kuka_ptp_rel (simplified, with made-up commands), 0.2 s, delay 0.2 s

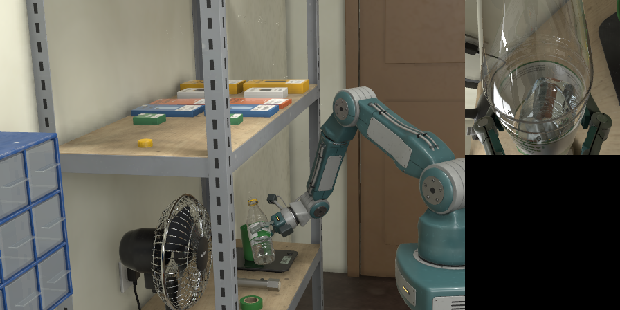R joints 58 60 95 -80 -58 -101, 474 -412 128, 90 14 -42, -24 -65 -72, 57. Camera 497 1683 862, 2 -97 -23, -100 -1 -4

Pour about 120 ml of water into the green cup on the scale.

PTP_REL {A1 -0.40, A2 -1.64, A3 2.33, A4 4.67, A5 0.69, A6 -10.14}
GRIP(51.6)
